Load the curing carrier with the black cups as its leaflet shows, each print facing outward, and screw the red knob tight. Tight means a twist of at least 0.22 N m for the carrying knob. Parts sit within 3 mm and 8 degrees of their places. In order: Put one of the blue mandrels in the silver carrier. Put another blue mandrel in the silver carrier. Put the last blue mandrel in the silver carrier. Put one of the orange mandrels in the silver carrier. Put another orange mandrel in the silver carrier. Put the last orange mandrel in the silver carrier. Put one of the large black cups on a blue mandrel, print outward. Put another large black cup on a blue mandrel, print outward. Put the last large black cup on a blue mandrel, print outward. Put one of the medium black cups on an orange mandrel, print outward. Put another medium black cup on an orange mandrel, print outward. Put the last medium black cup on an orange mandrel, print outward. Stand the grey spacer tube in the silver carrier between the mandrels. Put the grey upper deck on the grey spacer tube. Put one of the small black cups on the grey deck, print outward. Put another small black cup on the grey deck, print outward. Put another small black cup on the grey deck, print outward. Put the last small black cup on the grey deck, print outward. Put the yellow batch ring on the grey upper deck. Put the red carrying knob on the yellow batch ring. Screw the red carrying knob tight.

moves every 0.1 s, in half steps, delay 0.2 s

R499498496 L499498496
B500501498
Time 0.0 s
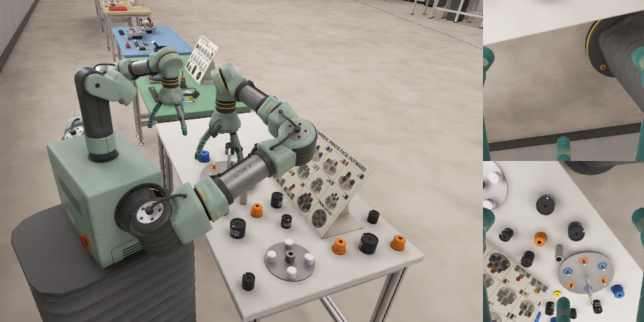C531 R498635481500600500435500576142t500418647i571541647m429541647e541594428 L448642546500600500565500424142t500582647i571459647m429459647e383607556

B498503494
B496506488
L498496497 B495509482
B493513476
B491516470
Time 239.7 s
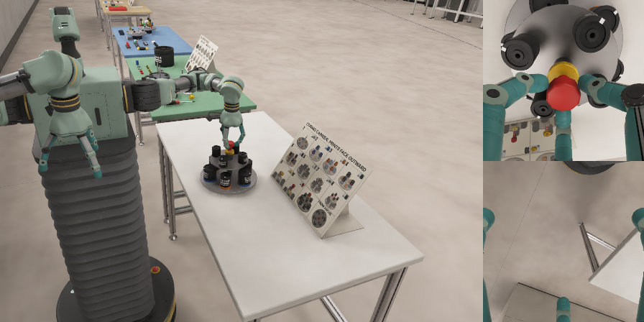C531 R406621439500600500593500537142t500418647i571541647m429541647e342580415 L502671566500600500439500579034t500525647i522487647m480488647e463624623

L498498501500548500500t500482491i478513487m522513487e503486501
L498498501500594500500t500472483i467520475m534520474
L498498501500628500500t500469481i464522471m537521470
L496496501500640500500t500470482i465522472m536520471e501446504
L497496499500642500500t500471483
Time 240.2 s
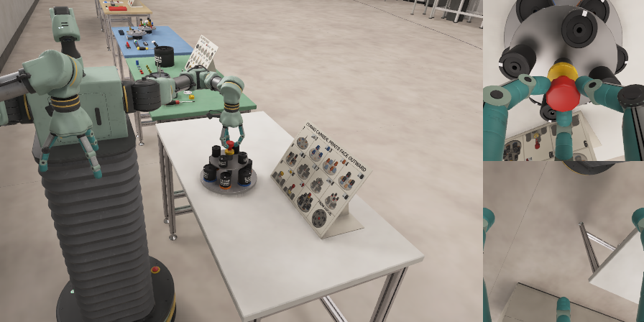C531 R406621439500600500593500537142t500418647i571541647m429541647e342580415 L502671566500600500470500595028t500522646i519488646m481490646e463622623

L497496499500642500500m536519472
L497496502500642500500i466523473e502450499
L497496502500642500500
L497496502500640500500
L497496502500640500500e504448492
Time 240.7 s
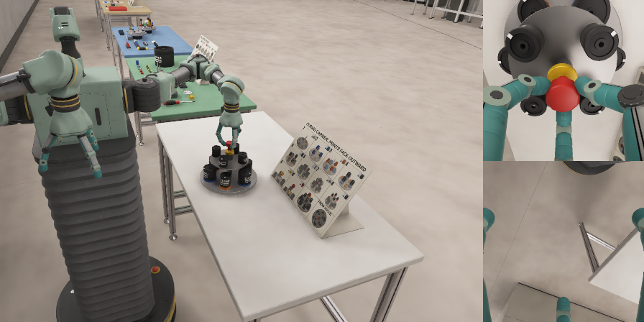C531 R406621439500600500593500537142t500418647i571541647m429541647e342580415 L502671566500600501571500571028t500521646i519487646m481490646e463610624

L497496502500642500500
L497496502498642501500e503458493
L497496502500642500500
L498496504500642500500e503460491
L498496504499642498500
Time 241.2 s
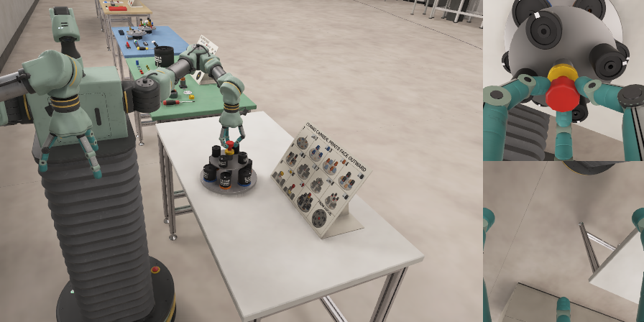C531 R406621439500600500593500537142t500418647i571541647m429541647e342580415 L502671565500600500596500471028t500521646i519487646m481490646e463599622

L499496503500642500500
L499496503500642500500m537518472e505460489
L499496503500642500500
L499496503499642498500
L499496503499642498500e504464485
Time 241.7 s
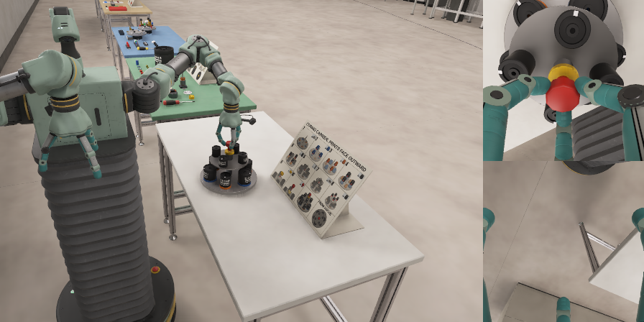C531 R406621439500600500593500537142t500418647i571541647m429541647e342580415 L502671566500600500519500402028t500521646i519487646m481490646e464589620

L499496503500642500500
L499496503500642500500e507472485
L501496502500642500500
L500496500500642500500e506476488
L500496500500642500500
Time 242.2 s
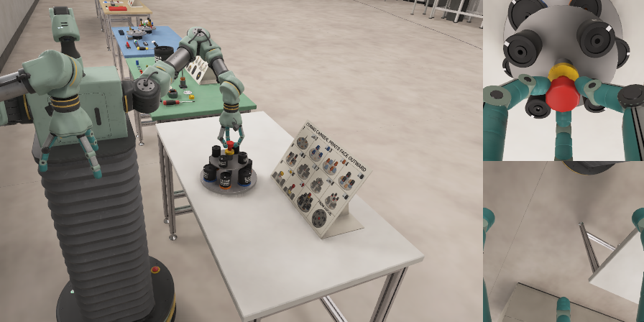C531 R406621439500600500593500537142t500418647i571541647m429541647e343580415 L502671566500600500422500438028t500522646i519488646m481489646e464581617

L500496500499634498500
L500496500499594498500
hold
L498496501500514500500
hold
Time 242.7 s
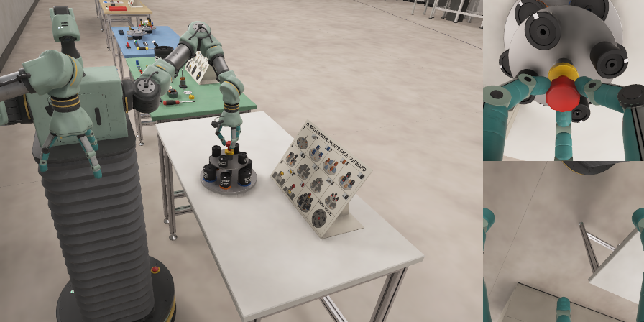C531 R406621439500600500593500537142t500418647i571541647m429541647e343580415 L502671566500600500403500525028t500522646i519488646m481490646e465575614

L498496501500500500500i466524473m537518472
hold
Lt500478489i473519482m530514481
Lt500492497i490507496m511505496
Lt500501500i500499500m499500500
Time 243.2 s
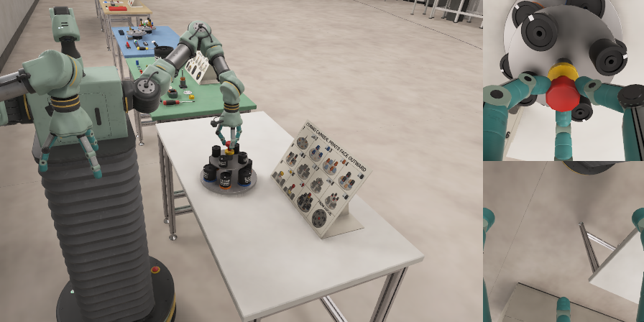C531 R406621439500600500593500537142t500418647i571541647m429541647e342580415 L502671566500600500404500528028t500522646i520488646m482489646e465575613

L497496499t500502500i501499500m498499500
Lt500502500i502498500m497498500
Lt500503499i503498499m497498499
Lt500505500i505497500m495496500
Lt500505500i504498500m496497500
hold
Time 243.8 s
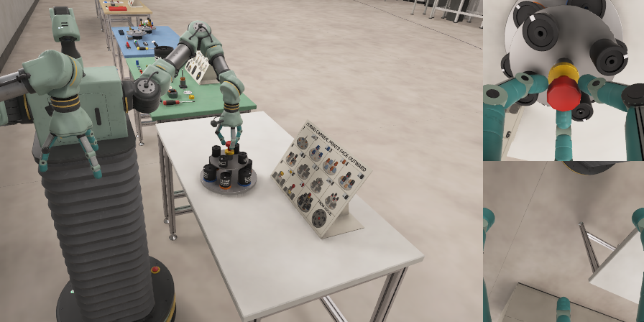C531 R406621439500600500593500537142t500418647i571541647m429541647e342580415 L502671566500600500404500528037t500526646i523486646m478487646e465575613

Li501500500
L498498501500492500500m499500500
L498496501500452500500e500514507
L497494499500408500500
L497494499500376500500e497526514
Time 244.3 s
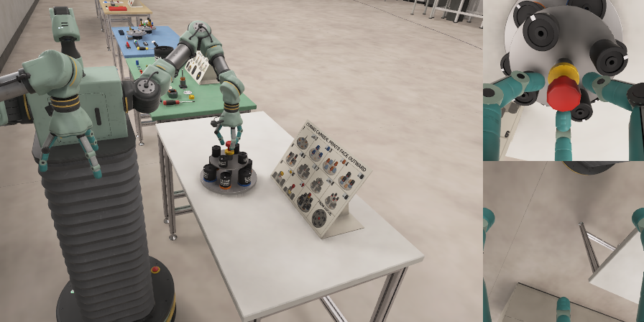C531 R406621439500600500593500537142t500418647i571541647m429541647e342580415 L502671566500600500403500525045t500531646i526485646m474485646e465575613

L498494501500364500500
L498496501502360499500e500532514
L498496501502360499500
L496498501500360500500
L496498501500360500500e501534512
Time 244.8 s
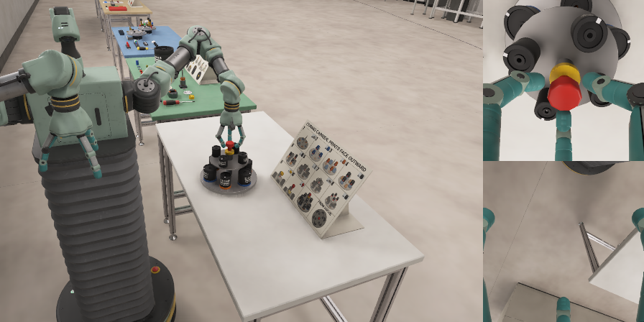C531 R406621439500600500593500537142t500418647i571541647m429541647e342580415 L502670566500600500423500436045t500531646i526485646m474485646e464580616

L497498502500360500500
L498496501502360499500e500540514
L498496501502360499500
L497498499500360500500
L497498502500360500500e500540510
